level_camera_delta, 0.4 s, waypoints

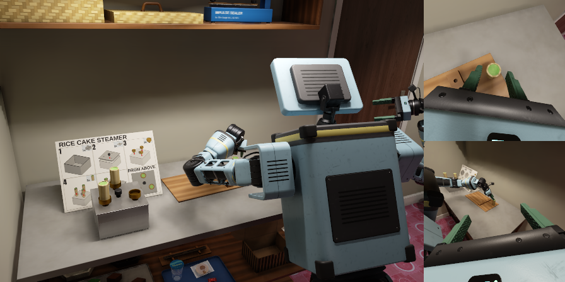R 709 406 1383, -90 25 35, 26 -34 90, 110. L 148 730 1611, 10 78 62, 98 1 -17, 53. Base. Camera 1642, 1 38 92, 100 -4 0

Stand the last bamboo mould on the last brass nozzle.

R500500500 L504551520500500499500 B500500500
